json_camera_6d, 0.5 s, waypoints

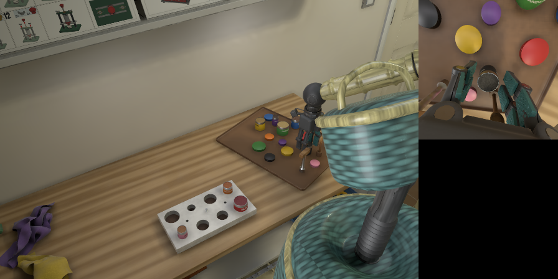R 400 16 1362, 6 78 63, 80 -42 43, 54. Camera 949, -7 -78 -63
{"arm": {"position": [0.400, 0.016, 1.362], "rotation": [-0.597, -0.473, 0.648, 0.800, -0.415, 0.433], "gripper": 0.054}}

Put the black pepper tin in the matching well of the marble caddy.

{"arm": {"position": [0.400, 0.021, 1.366], "rotation": [-0.597, -0.481, 0.642, 0.800, -0.417, 0.432], "gripper": 0.026}}
